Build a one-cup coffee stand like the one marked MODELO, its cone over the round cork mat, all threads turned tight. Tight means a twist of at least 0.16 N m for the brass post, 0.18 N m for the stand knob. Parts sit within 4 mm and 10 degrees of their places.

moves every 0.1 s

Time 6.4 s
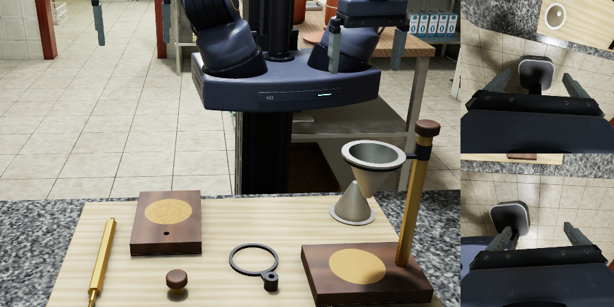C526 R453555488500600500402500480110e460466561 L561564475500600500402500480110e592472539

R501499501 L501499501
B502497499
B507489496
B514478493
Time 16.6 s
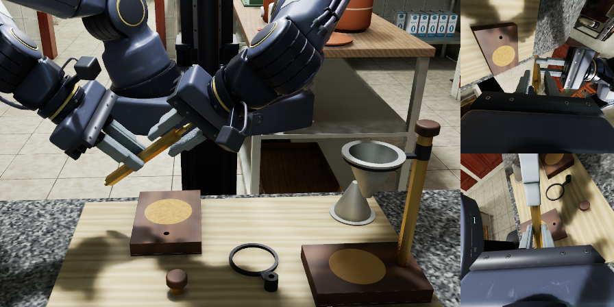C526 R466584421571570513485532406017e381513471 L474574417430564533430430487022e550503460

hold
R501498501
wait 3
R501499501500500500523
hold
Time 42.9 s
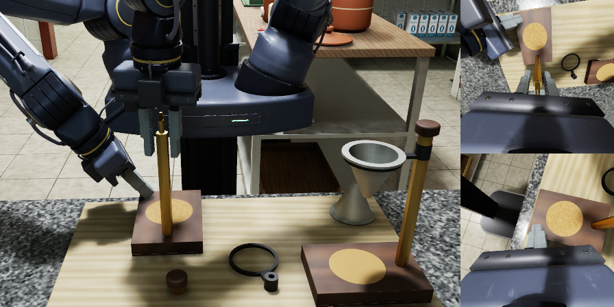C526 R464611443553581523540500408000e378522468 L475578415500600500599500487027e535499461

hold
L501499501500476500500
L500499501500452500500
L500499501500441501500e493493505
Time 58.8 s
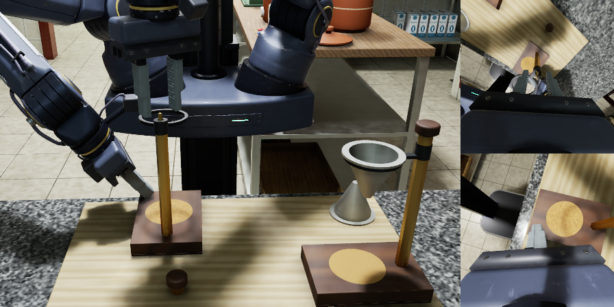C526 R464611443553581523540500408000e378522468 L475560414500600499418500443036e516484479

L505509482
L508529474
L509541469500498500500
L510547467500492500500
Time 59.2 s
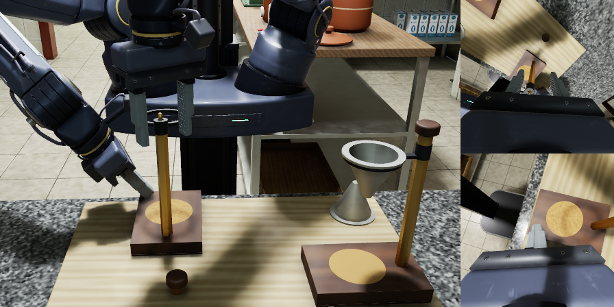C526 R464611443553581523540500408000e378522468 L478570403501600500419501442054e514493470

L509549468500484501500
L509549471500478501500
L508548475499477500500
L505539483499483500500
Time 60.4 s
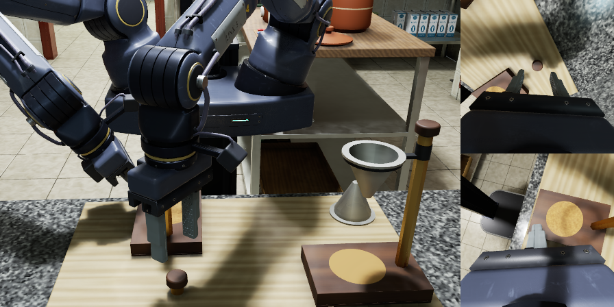C526 R464611443553581523540500408000e378522468 L482600388500600500445500417054e510517457

L501531501
L501530500
L501526500
L501519501
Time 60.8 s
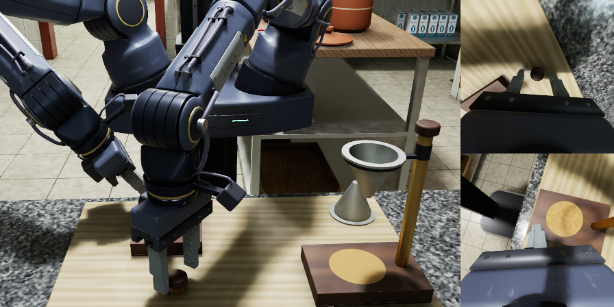C526 R464611443553581523540500408000e378522468 L482614388500600500445500417054e509524455

L501509501
hold
L500499501
L500499501500500501460
L501500501500500501460
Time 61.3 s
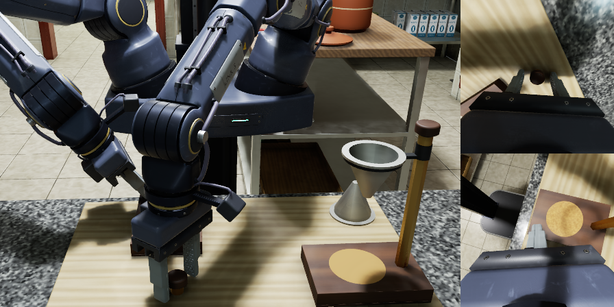C526 R464611443553581523540500408000e378522468 L481616388500600500445500417054e509525454

L501500501500500500460
L501499501
L501499501500500500463
L501499501
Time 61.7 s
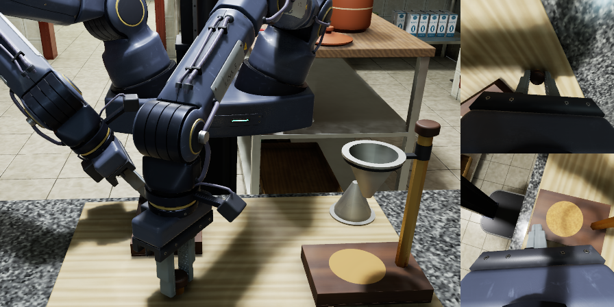C526 R464611443553581523540500408000e378522468 L482616388500600500445500417028e509525454

hold
hold
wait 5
L501488501
L501475501
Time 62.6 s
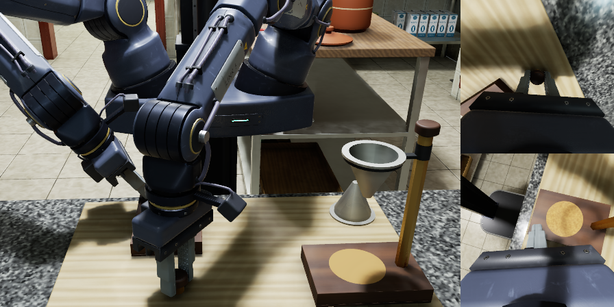C526 R464611443553581523540500408000e378522468 L482616388500600500445500417028e509525455

L500459503
L499448507
L499440509
L499437510500498500500
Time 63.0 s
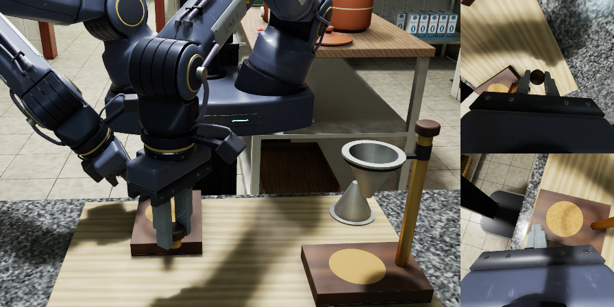C526 R464611443553581523540500408000e378522468 L481594390499600500445499417028e511511459

L499439513500486500500
L497440516500472500500
L495441524501460500500
L493447532501454500500
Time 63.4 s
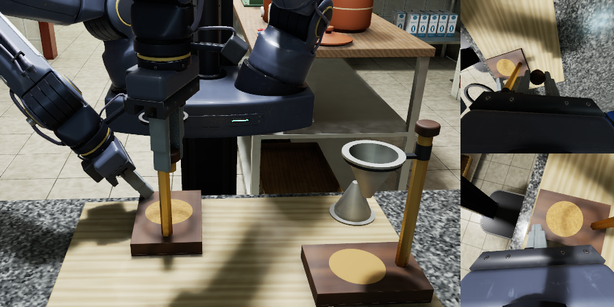C526 R464611443553581523540500408000e378522468 L479569397499600500478500402028e511497468

L491459539500455500500
L490471542500459500500e498468534
L493485533501474500500
L496495520501488500500
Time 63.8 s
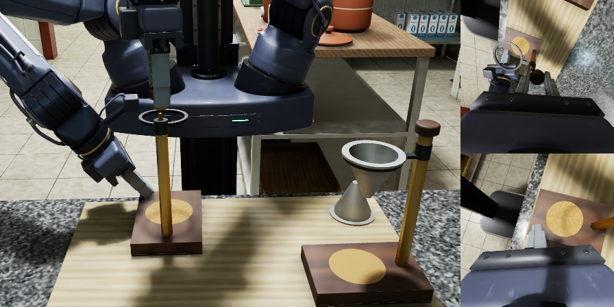C526 R464611443553581523540499408000e378522468 L475556412500600499532500405028e510484482

L499501509
hold
L501501501500500500500
hold
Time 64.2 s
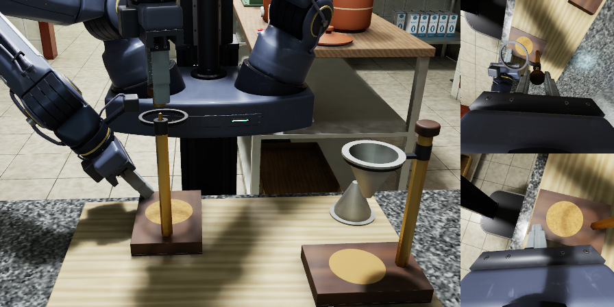C526 R464611443553581523540500408000e378522468 L475556414500600500535500406028e510483483

hold
hold
hold
L501502501
L501506501
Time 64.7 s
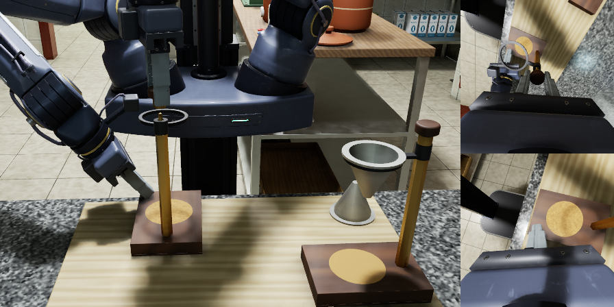C526 R464611443553581523540500408000e378522468 L475557414500600500535500406028e510483483

L501507501
L501506501
L501505501
L501504501
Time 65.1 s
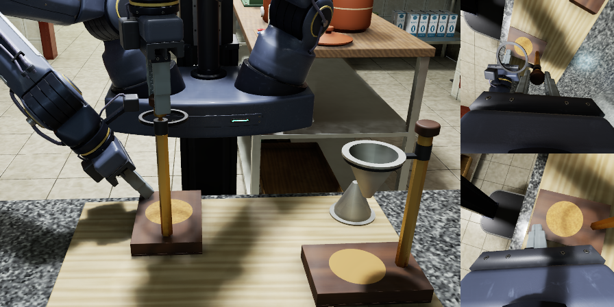C526 R464611443553581523540500408000e378522468 L475560414500600500535500406028e509483483

L501504501
L501504501
hold
hold
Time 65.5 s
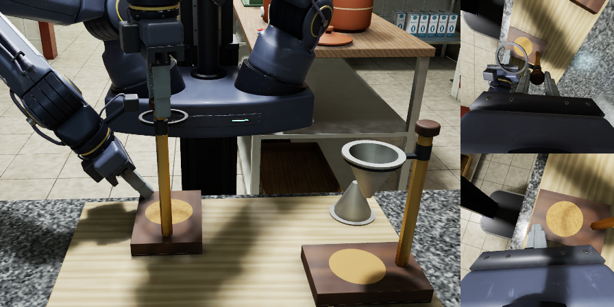C526 R464611443553581523540500408000e378522468 L475561414500600500535500406028e509484483

L501502501500524500500
L501502501500548500500
L501502501500559501500
L501502501500559501500
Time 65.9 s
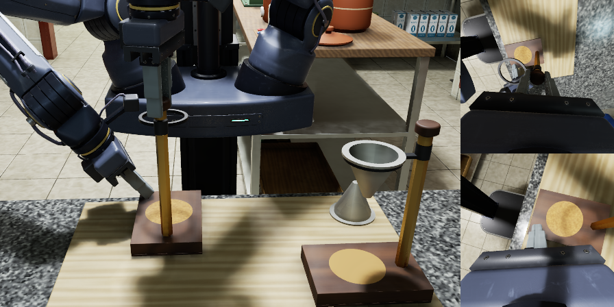C526 R464611443553581523540500408000e378522468 L475561414499600500470500405028e513484481

L501502501500560500500
L501502501500560500500
L501502501500560500500
L501502501500559500500
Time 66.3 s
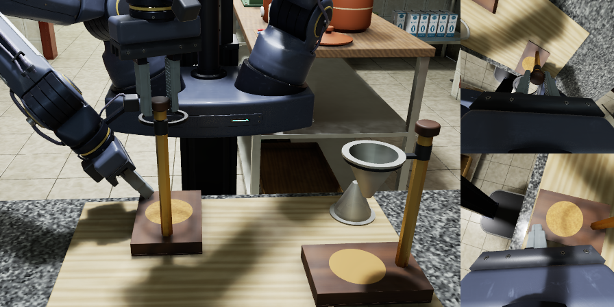C526 R464611443553581523540500408000e378522468 L475561414500600500412500452028e518484477

L501502501500560500500
L501502501500561500500
L501502501500561500500
L501502501500561500500
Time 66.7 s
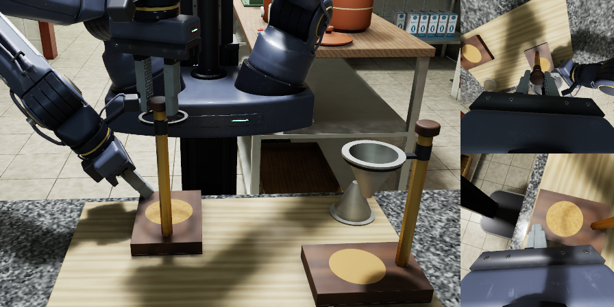C526 R464611443553581523540500408000e378522468 L475561414500600500411500546028e523486474

L501502501500560500500
L501502501500561500500
L501502501500561500500
L501502501500561500500
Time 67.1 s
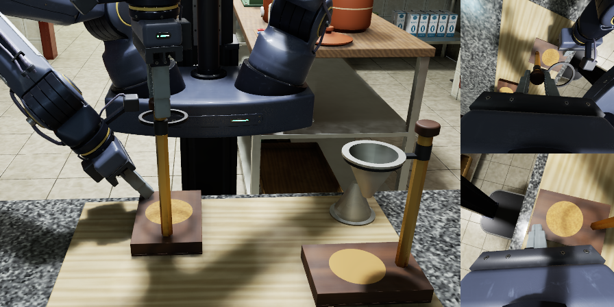C526 R464611443553581523540500408000e378522468 L475561414500600500478500598028e527488471

L501502500500559500500
L501502500500561500500
L501502501500561500500
L501502501500561500500
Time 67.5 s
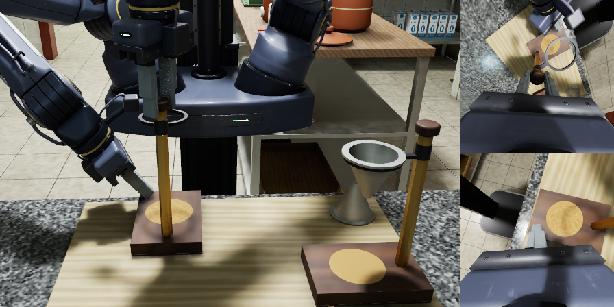C526 R464611443553582523540500408000e378522468 L475561414500600500561500579028e531491468

L501502501500561500500
L501502501500560500500
L501502501500560500500
L501502501500556500500
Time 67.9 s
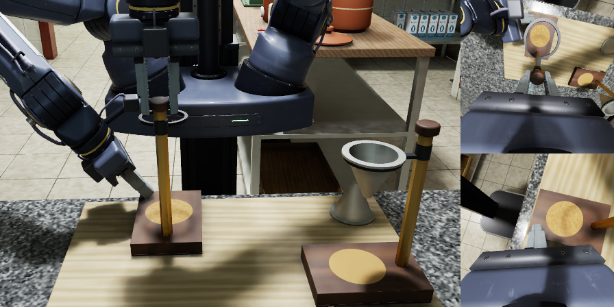C526 R464611443553581523540500408000e378522468 L475561414500600500600500505028e534494465

L501502500500535500500
L501502500500514500500
L501502501500503500500
hold
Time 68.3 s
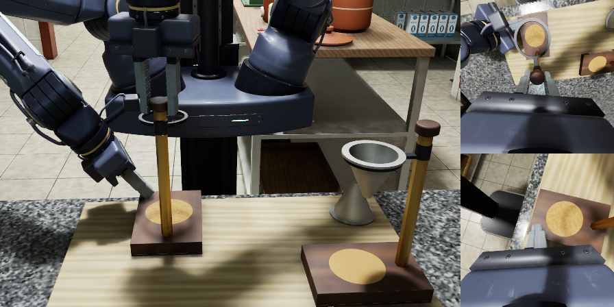C526 R464611443553582523540500408000e378522468 L475561414500600499599500483028e535495464

L501502501500500500512
hold
hold
hold
hold
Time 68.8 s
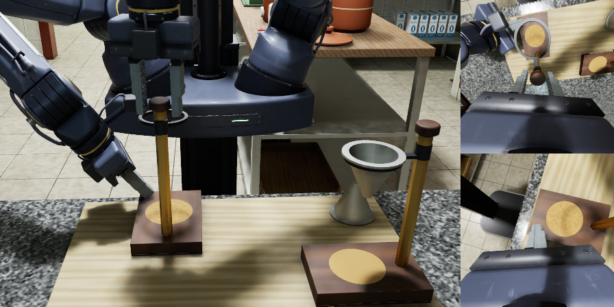C526 R464611443553581523540500408000e378522468 L475562414500600500599500483040e535495464

hold
L501499500499496500500
L501499500500476500500e499500500
L501499501500454500500
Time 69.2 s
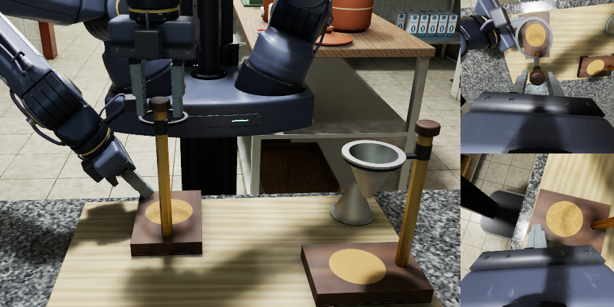C526 R464611443553581523540500408000e378522468 L475562414500600499600500498040e535495464

L501499501500443500500
L501498502500440500500
L501498501500440500500
L501498501500440500500
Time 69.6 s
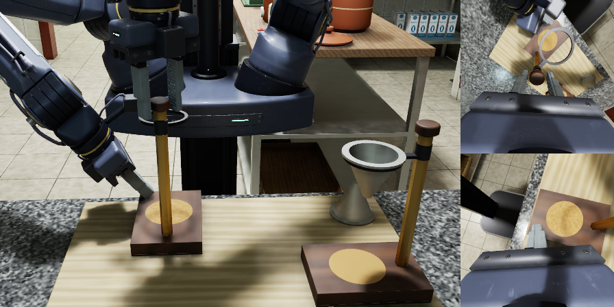C526 R464611443553581523540500408000e378522468 L475562414501600500568499574040e532492467

L501499501500440501500
L500499501500440501500
L500499501500440500500
L500499501500440500500
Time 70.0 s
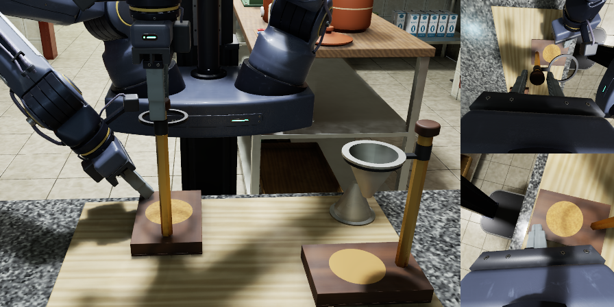C526 R464611443553581523540500408000e378522468 L475562414500600500498500600040e528489470

L501499501500441500500
L502499501500441500500
L501499501500441500500
L501500501500440500500
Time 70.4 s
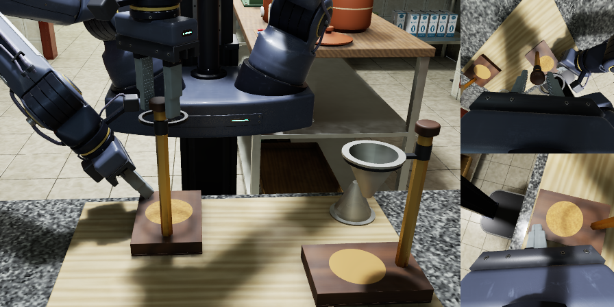C526 R464611443553581523540500408000e378522468 L475561414500600500416500554040e524486474

L501500501500441500500
L501500501500440500500
L501499501500441500500
L501499501500440500500
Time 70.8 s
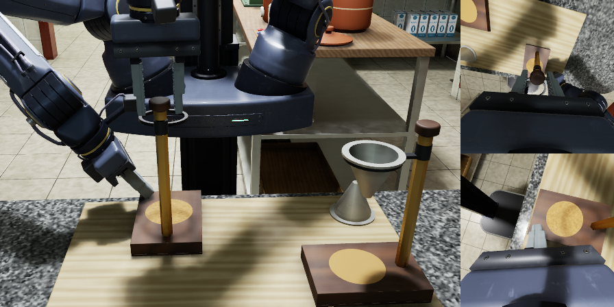C526 R464611443553581523540500408000e378522468 L475562414500600500404500471040e519484477

L501499501500440500500
L501500500500441500500
L500500500500441500500
L500499501499441500500e490500506
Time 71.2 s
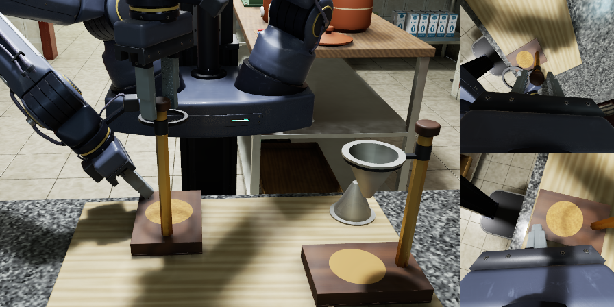C526 R464611443553581523540500408000e378522468 L475562414500600500461500408040e513484480

L501499501499440500500
L502500501500444500467
L501500501500465500500
L501500501500486500500
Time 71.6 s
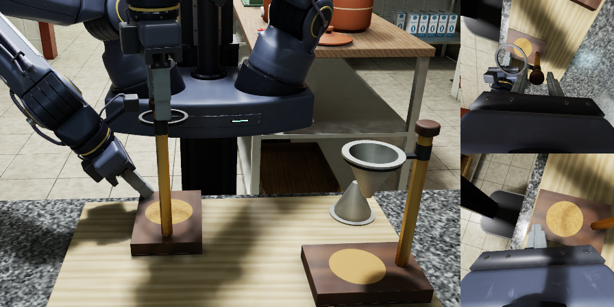C526 R464611443553581523540500408000e378522468 L475562414500600500533500406040e509484482

L501499501
hold
hold
L501499501500504500500
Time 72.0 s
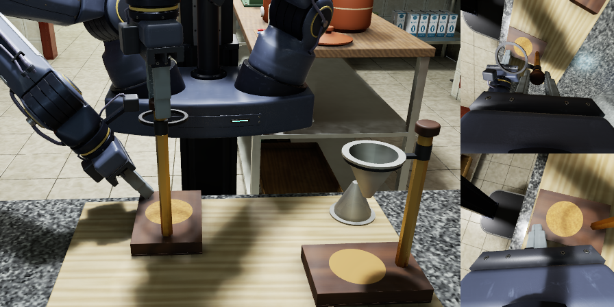C526 R464611443553581523540500408000e378522468 L475562414500600500535500406028e509484482

L501499501500524500500
L501499501500546500500
L501499501500557500500
L501499501500560500500
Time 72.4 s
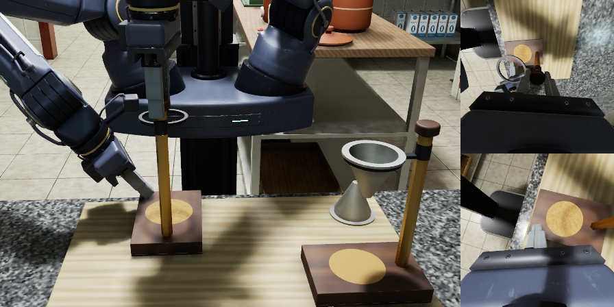C526 R464611443553581523540500408000e378522468 L475562414500600500480500402028e513484481

L501499501500560500500
L501499501500559500500
L501499501500560500500
L501499501500558500500
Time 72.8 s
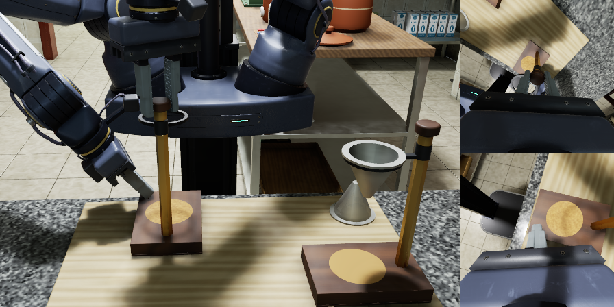C526 R464611443553581523540500408000e378522468 L475562414500600500412500452028e518484477

L501499500500559500500
L501499500500559500500
L501499501500560500500
L501499501500561500500
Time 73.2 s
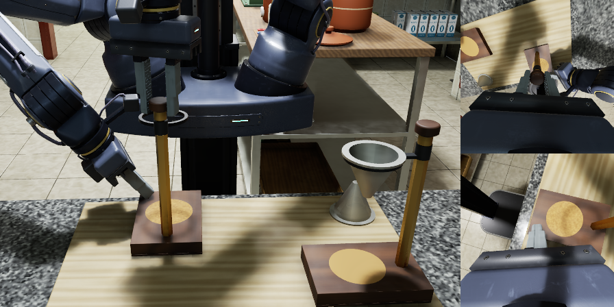C526 R464611443553581523540500408000e378522468 L475562414500600500407500536028e523486474

L501500501500560500500
L501500501500559500500
L501500501500559500500
L501500501500559500500
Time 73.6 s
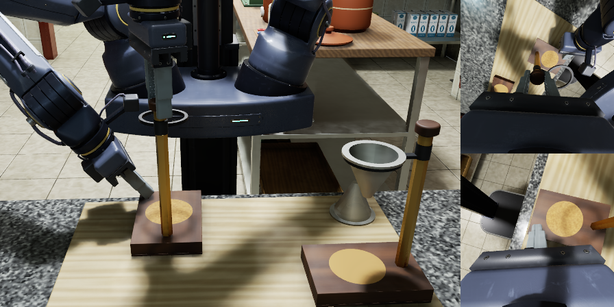C526 R464611443553581523540500408000e378522468 L475562414500600500468500595028e528488471

L501500501500560500500
L501500501500559500500
L501500501500560500500
L501500501500559500500
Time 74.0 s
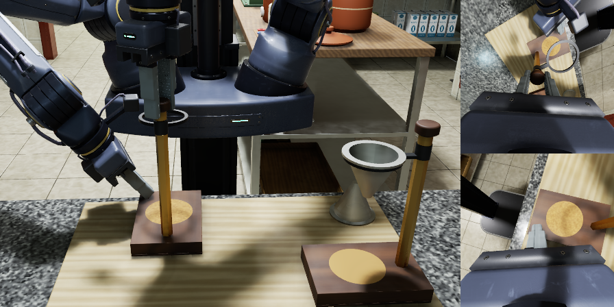C526 R464611443553581523540500408000e378522468 L475562414500600500552500585028e531491468

L501500501500559500500
L501500501500559500500
L501500501500559500500
L501500501500555500511
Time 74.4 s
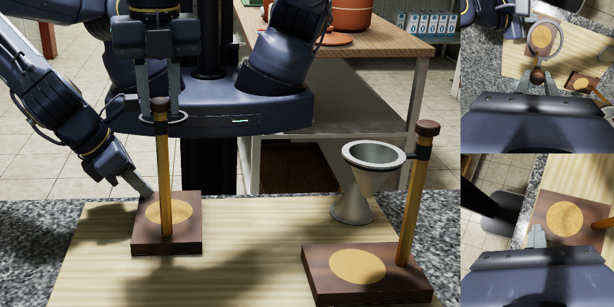C526 R464611443553581523540500408000e378522468 L475562414500600500599500515028e534494465

L501500501500535500500
L501500501500513500500
hold
hold
hold
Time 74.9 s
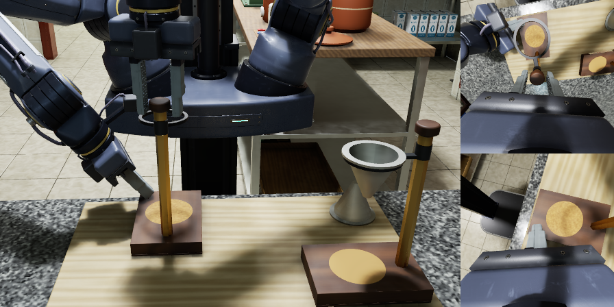C526 R464611443553581523540500408000e378522468 L475562414500600500599500483039e535496464

L501499501500476500500e499499500
L501499501500452500500
L500499501499441500500
L500499501499441500500
